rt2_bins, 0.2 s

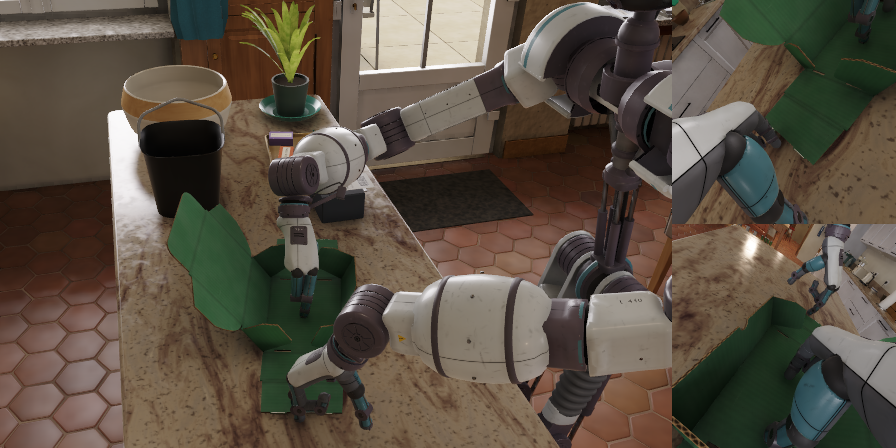R 648 -41 22, 0 0 -100, 25 97 0, 47, tips 21 10 153, 21 100 154, 9 54 93. L 690 288 34, -20 16 -97, -78 57 25, 68, tips 21 2 153, 21 -118 154, 9 -54 93. Base. Camera 947 1042 938, -27 -79 -55, -95 30 3

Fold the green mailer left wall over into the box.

0 128 128 128 128 128 128 186 128 130 128 128 128 128 128 128 128 127 125 128 128 128 128 110 128 128 128 129 128 129 128 128 128 128 128 128
